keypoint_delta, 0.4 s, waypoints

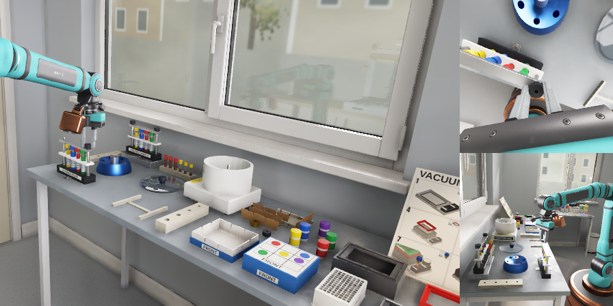R -488 383 1342, 0 100 0, 100 0 0, 25. Camera 533, 3 26 97, 99 -10 0

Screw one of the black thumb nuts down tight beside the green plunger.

R499499500493500486508500518
